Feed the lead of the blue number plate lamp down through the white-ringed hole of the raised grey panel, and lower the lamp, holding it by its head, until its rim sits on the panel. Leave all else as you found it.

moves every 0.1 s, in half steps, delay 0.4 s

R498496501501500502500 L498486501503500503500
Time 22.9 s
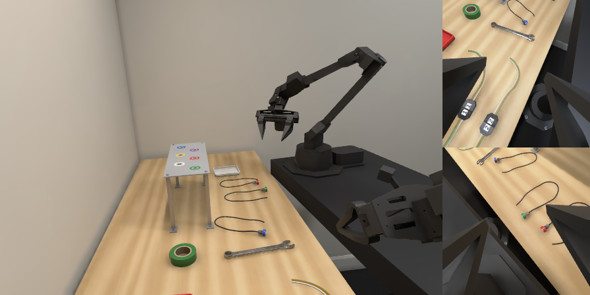C517 R539570495468563429407496538066 L550567352463564567591512539066

hold
R500498500501496497500
R502500499504490492500
R504504499510480486500
R504508499513470478500
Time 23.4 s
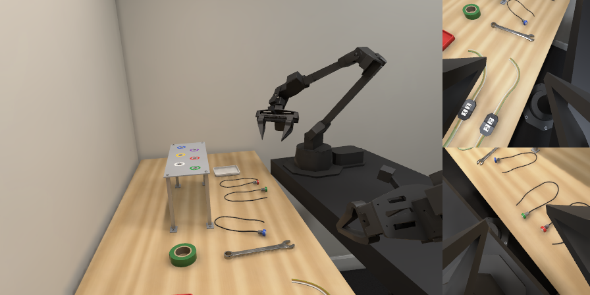C517 R539570495468563429407496538066 L550567352463564567591512539066

R502512499520462474500
R497516499530454470500
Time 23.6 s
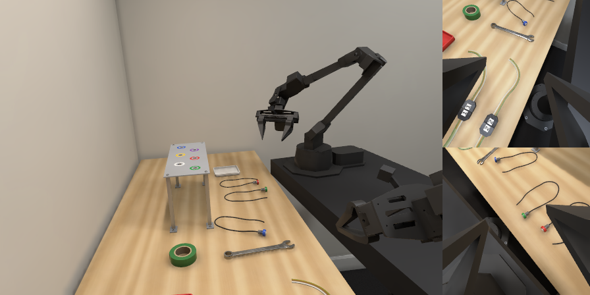C517 R539570495469563429407497537066 L550567352462564567591512539066

R491520499538446469500
R482524498547440471500
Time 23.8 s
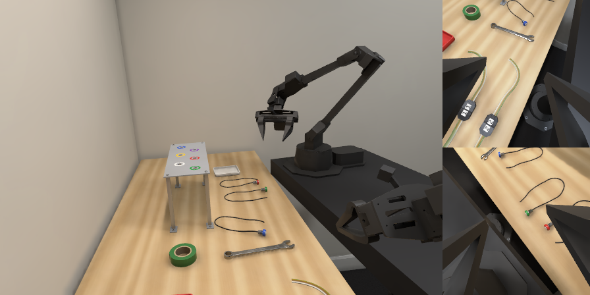C517 R540571494476566429405500532066 L550567352462564567591512539066

R468526492554434474500
R451530481562430482500
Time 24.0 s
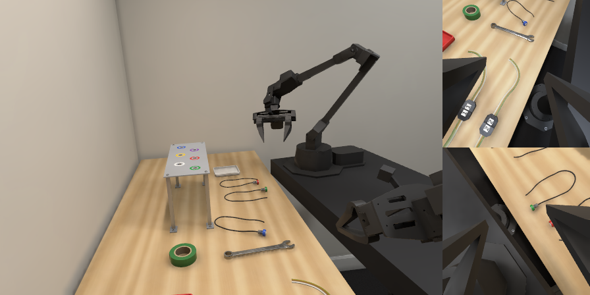C517 R541572494489571430403507522066 L550567352462564567591512539066

R434532464566426494500
R422534441570424505500
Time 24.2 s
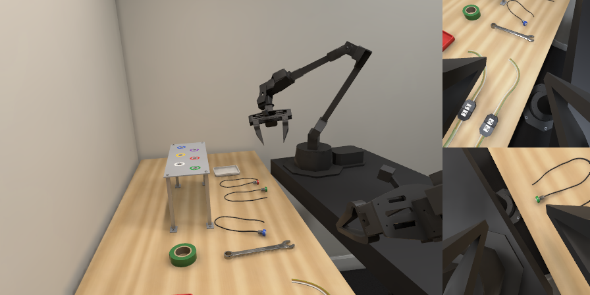C517 R541574494506578438401514509066 L550567352462564567591512539066

R415534411567422516500
R415534380563420528500
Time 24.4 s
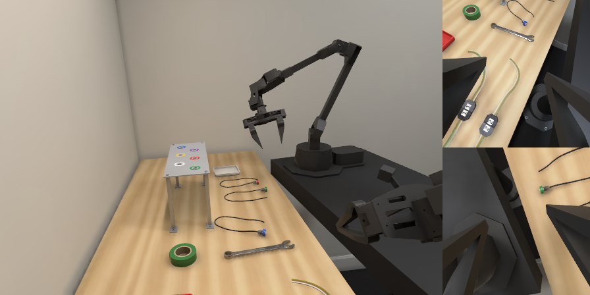C517 R539576494522585452403522494066 L550567352462564567591512539066

R422532347557420539500
R439532318547420549500
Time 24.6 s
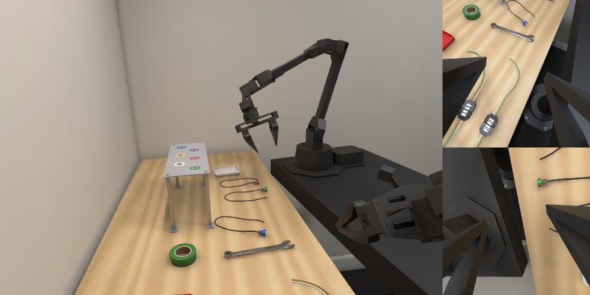C517 R534579492532591474406527480066 L550567352462564567591512539066

R463530295538422554500
R490528281527424556500
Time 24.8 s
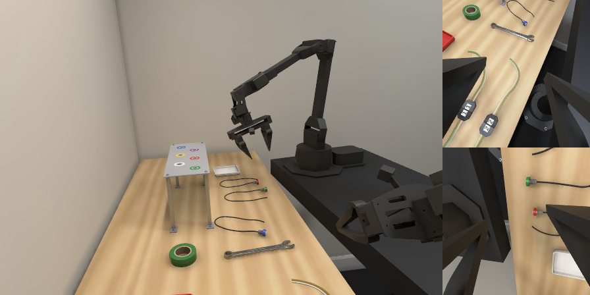C517 R528582485532595498411530466066 L550567352463564567591512539066

R517524279515430554500
R541520288506434551500
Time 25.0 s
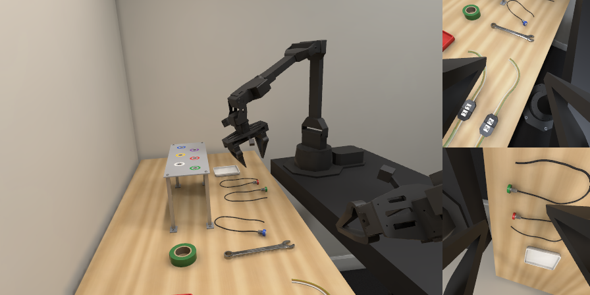C517 R522585474521596519416528453066 L550567352463564567591512539066

R558516305499442545500
R567512330495448540500
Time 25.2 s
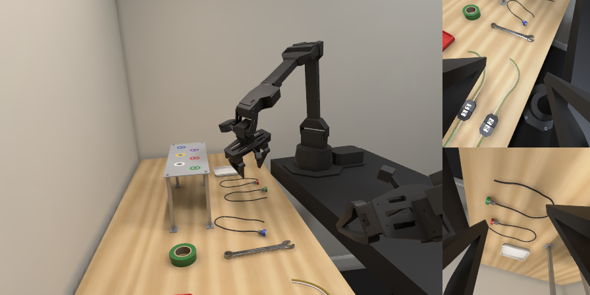C517 R519588459502595532424523439066 L550567352463564567591512539066

R565508360494458532500
R555502393494468524500
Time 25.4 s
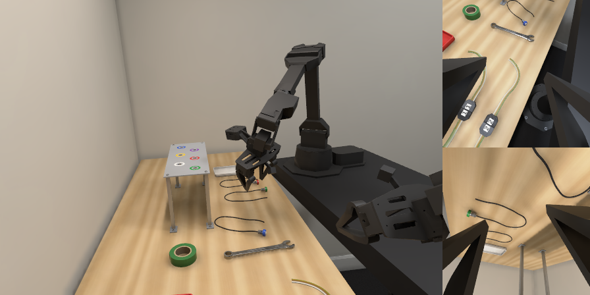C517 R521591443483592536434516427066 L550567352463564567591512539066

R540498426493478515500
hold
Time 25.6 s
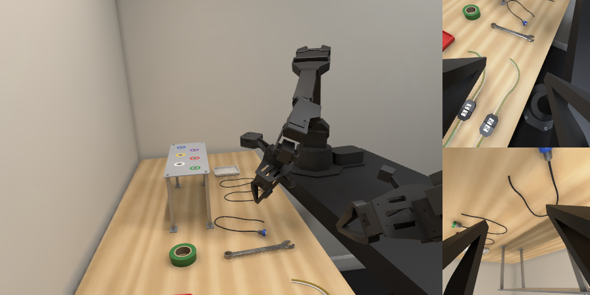C517 R525593429467589532445510417066 L550567352463564567591512539066

R508490474
R500488483495498504500
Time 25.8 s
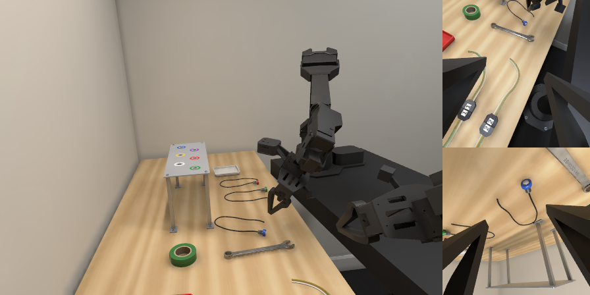C517 R531594418457586528454505411066 L550567352463564567591512539066

hold
R497490491497500503470
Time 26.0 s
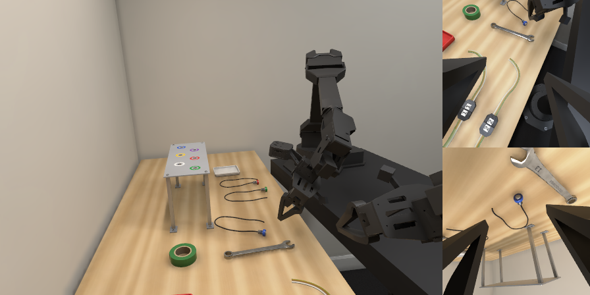C517 R534595414452584524459503409066 L550567352463564567591512539066

R493500498
R486512507501500502500
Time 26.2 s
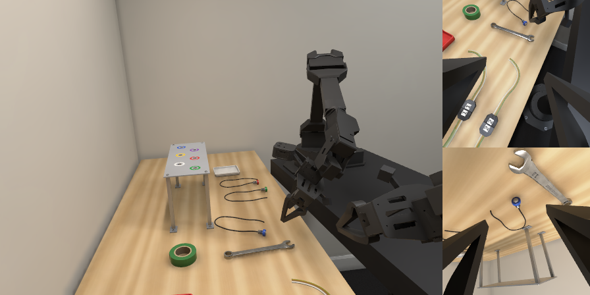C517 R535595413451584524460502408066 L550567352463564567591512539066

R478528514
R470544523503500503500
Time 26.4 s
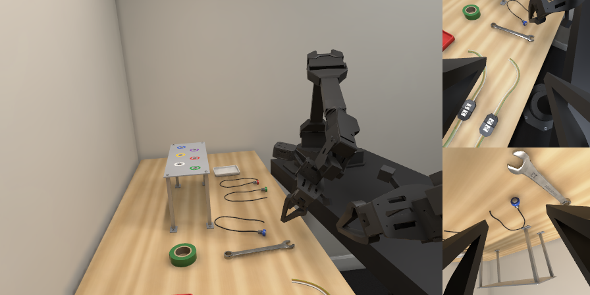C517 R535595412451584523460502408066 L550567352463564567591512539066

R466550523503498503500
R462554520502498506500
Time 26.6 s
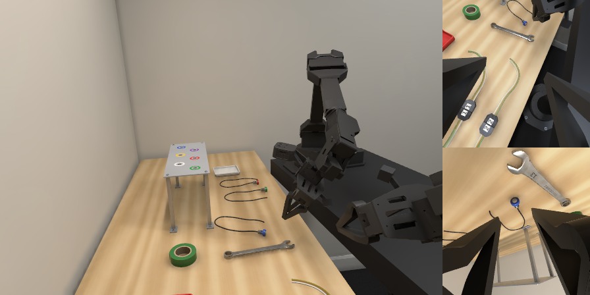C517 R534595412451584523460502408036 L550567352463564567591512539066

R464550517
R467544516501498504500
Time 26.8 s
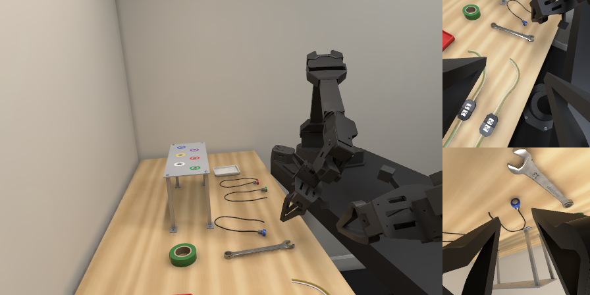C517 R533598414451584524460502408036 L550567352463564567591512539066

R472534512501498504500
R479522507
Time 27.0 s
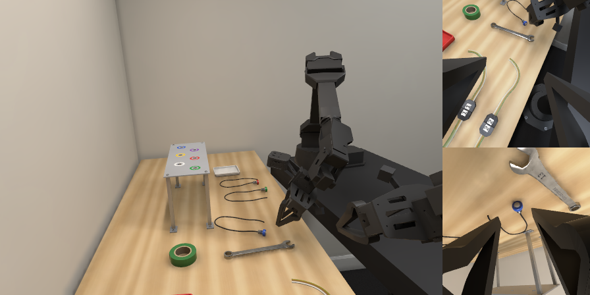C517 R531602415450583525460503408036 L550567352463564567591512539066

hold
hold
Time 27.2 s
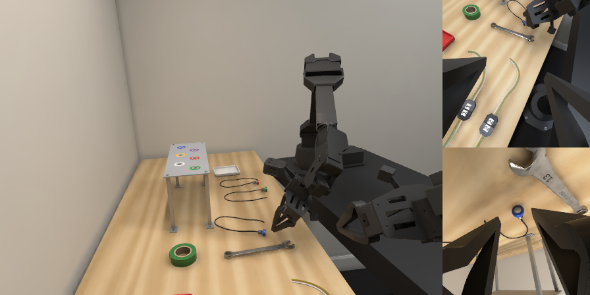C517 R528606417449582525461503408036 L550567352463564567591512539066

hold
hold
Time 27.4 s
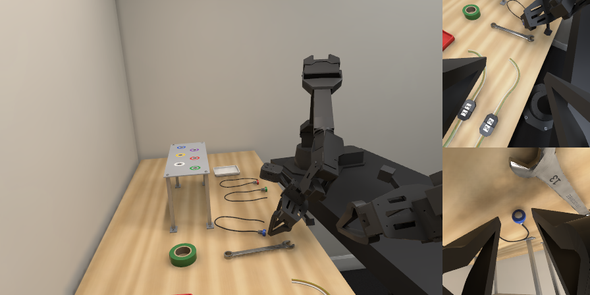C517 R526609418448582525461504408036 L550567352463564567591512539066

R490498497497502503500
R484500497497504503500
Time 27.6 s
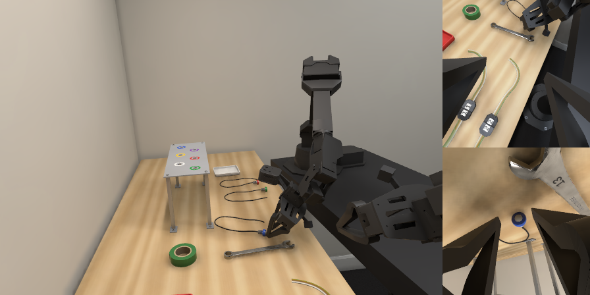C517 R525610418448582525461504408036 L550567352463564567591512539066

R482500496496506501500
R479500495494506502500
hold
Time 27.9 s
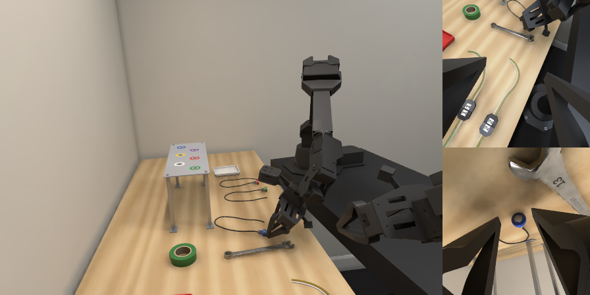C517 R525611418448582525461504408036 L550567352463564567591512539066

R488494490494504502464
hold
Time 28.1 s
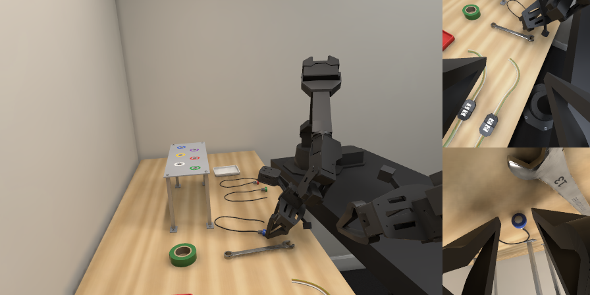C517 R525611418448581526460504408036 L550567352463564567591512539066

R492492490
hold
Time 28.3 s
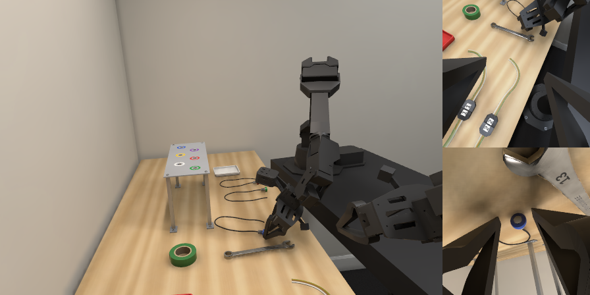C517 R523612419448581527459503409036 L550567352463564567591512539066

hold
hold
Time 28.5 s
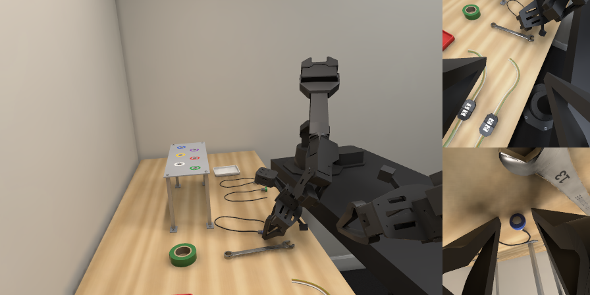C517 R523612419448582526458503409036 L550567352463564567591512539066

hold
hold
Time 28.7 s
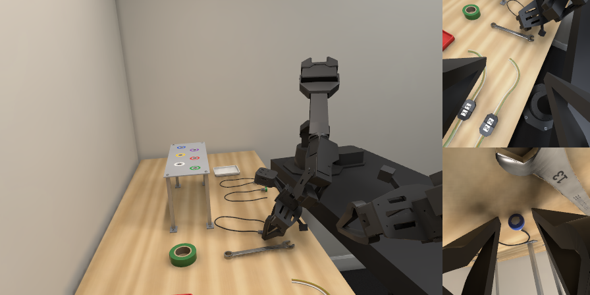C517 R523612418448582526458503409033 L550567352463564567591512539066

R496478495500496500500
R497464499501490497500
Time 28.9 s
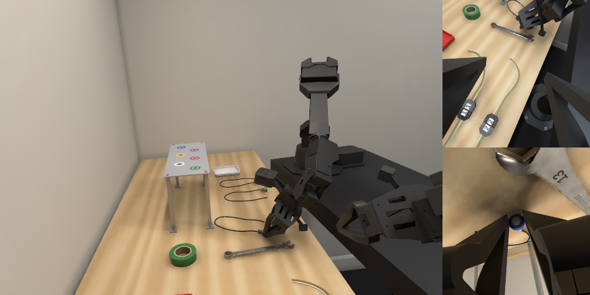C517 R523612419448581526458503409017 L550567352463564567591512539066

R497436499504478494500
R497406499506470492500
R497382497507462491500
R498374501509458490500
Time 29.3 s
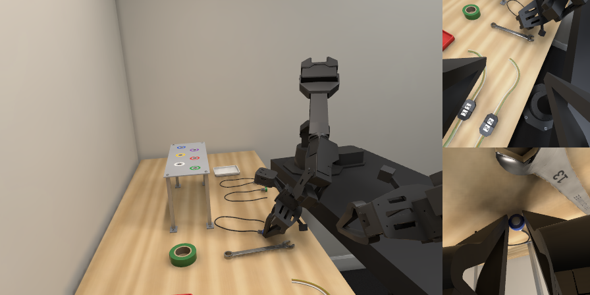C517 R523612419448581527459504409017 L550567352463564567591512539066

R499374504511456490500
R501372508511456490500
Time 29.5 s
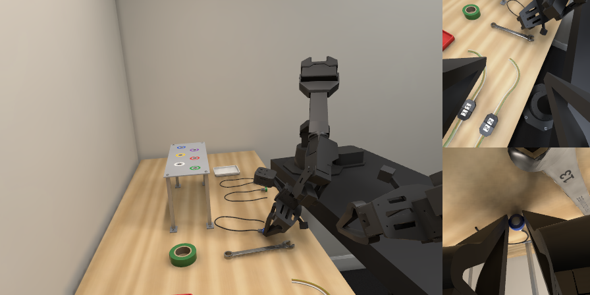C517 R523610419449582526465509407017 L550567352463564567591512539066

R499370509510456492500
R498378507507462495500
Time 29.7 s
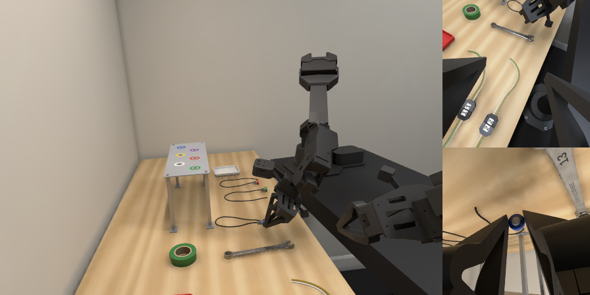C517 R523603419449583524476514404018 L550567352463564567591512539066

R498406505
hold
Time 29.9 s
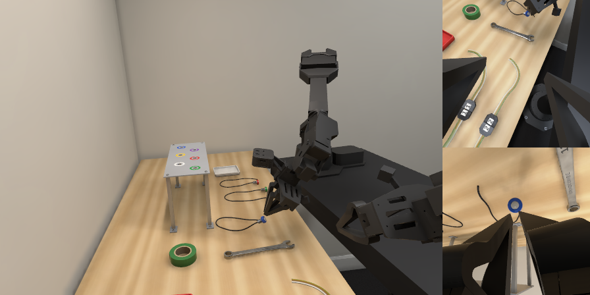C517 R524596419449583522490520402000 L550567352463564567591512539066

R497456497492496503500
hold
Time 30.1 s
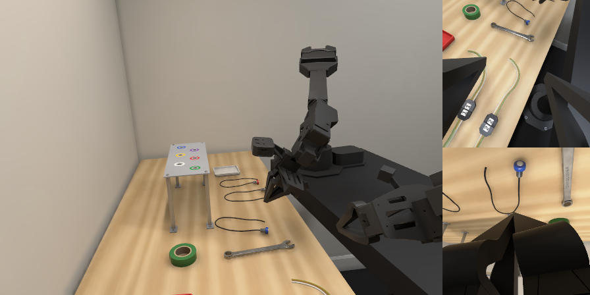C517 R524588420450584520503525403000 L550567352463564567591512539066

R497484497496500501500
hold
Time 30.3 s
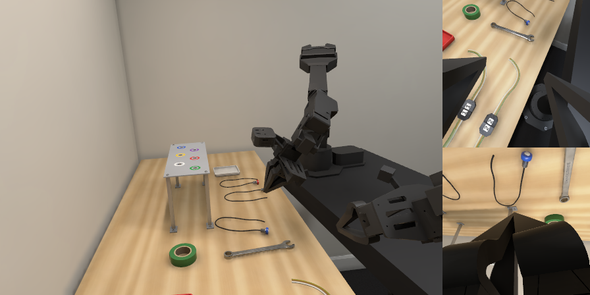C517 R524583421449584519510527404000 L550567352463564567591512539066

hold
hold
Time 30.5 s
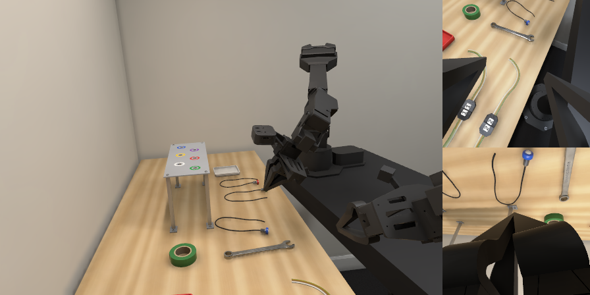C517 R524583421449584518511527404000 L550567352463564567591512539066

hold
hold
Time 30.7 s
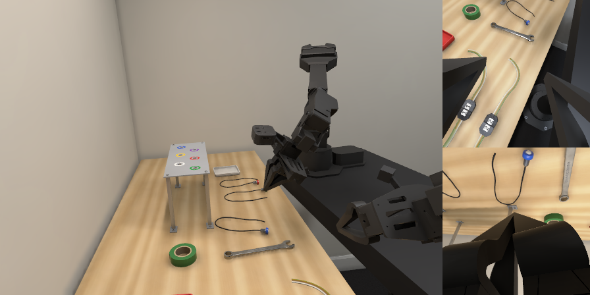C517 R524583421449584518511527404000 L550567352463564567591512539066

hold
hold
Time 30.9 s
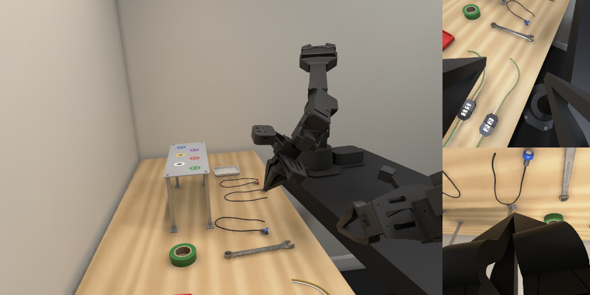C517 R524583421449584518511527404000 L550567352463564567591512539066

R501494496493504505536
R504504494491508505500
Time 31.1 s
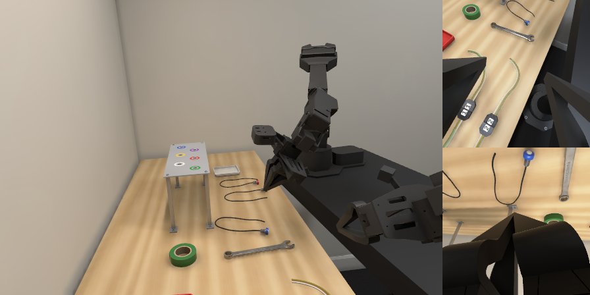C517 R524583421449584518511527404000 L550567352463564567591512539066

R510526492487514507500
R516548490484518510500
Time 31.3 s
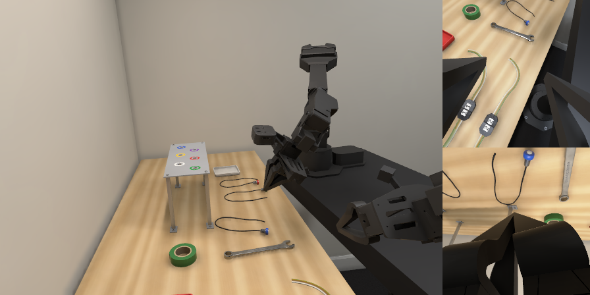C517 R524583421449584518511527404000 L550567352463564567591512539066

R517566488483522510500
R517574488481526511500
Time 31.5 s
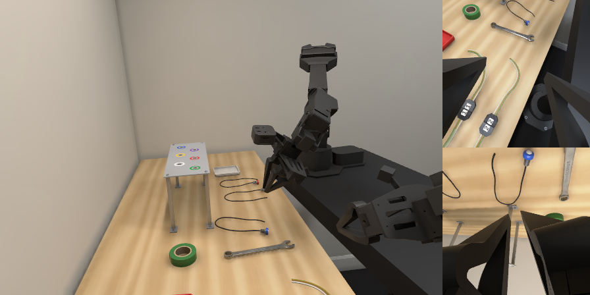C517 R524583421449584518509526404028 L550567352463564567591512539066

R513576489479528512500
R508574493477530513500
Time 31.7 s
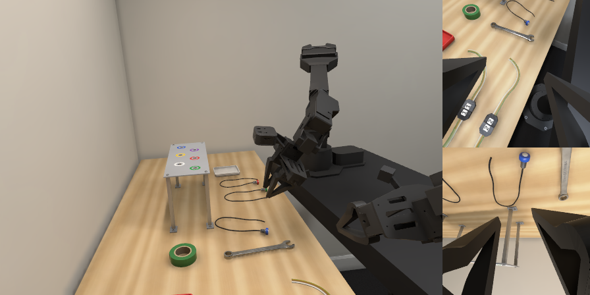C517 R525585421448584518504523403036 L550567352463564567591512539066

R501566496479530512500
R495554498481526511500
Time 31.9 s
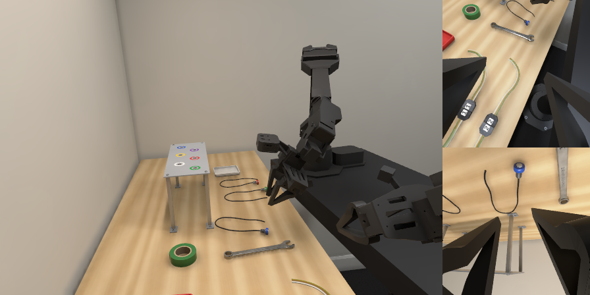C517 R526591420447583517497518402036 L550567352463564567591512539066

R494540500487518507500
R494528500493508505500
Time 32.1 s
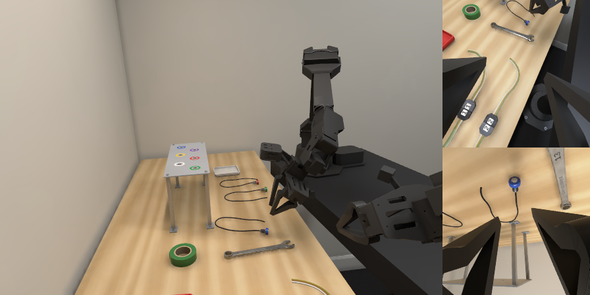C517 R527597419446583517487512402036 L550567352463564567591512539066

hold
hold
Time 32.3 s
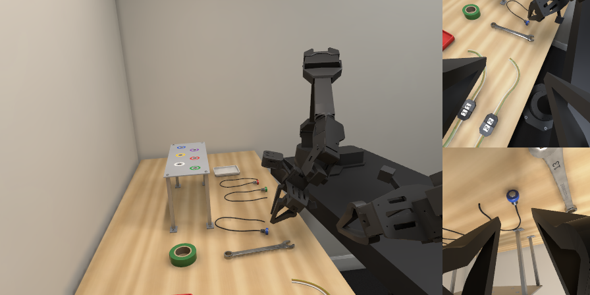C517 R527602419445582517478505403036 L550567352463564567591512539066

R496500499
hold
